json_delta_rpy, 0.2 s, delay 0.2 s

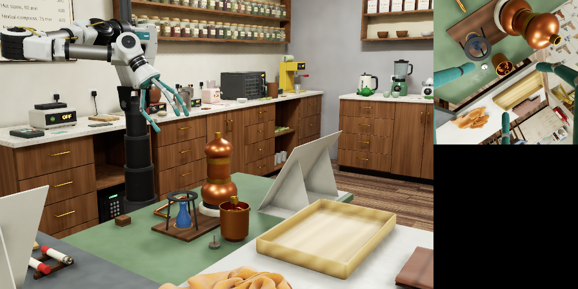R 533 -307 1093, 55 16 -82, 70 46 55, 119, tips 0 -66 200, 57 33 200, -57 33 200. Base. Camera 1516 -1332 1292, -60 77 -20, 79 61 -1

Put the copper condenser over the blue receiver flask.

{"arm": {"position": {"x": 39.4, "y": 10.8, "z": -16.6}, "rotation": {"roll": -2.9, "pitch": 1.4, "yaw": 2.9}}}
